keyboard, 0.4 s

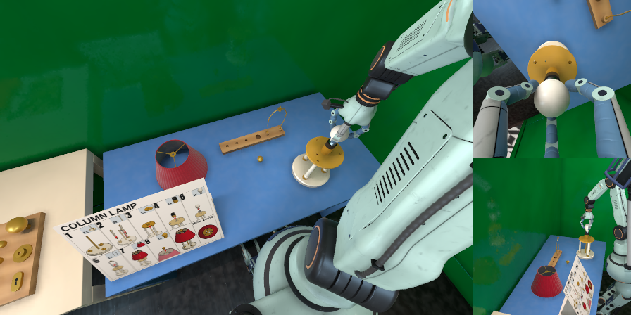R 343 503 373, 0 100 -1, 66 1 75, 48, tips 0 -32 146, 28 16 146, -28 16 146. Base. Head -18 61. Camera 793, 0 87 49, 100 0 0

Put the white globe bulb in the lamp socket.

> e47 l1 x15
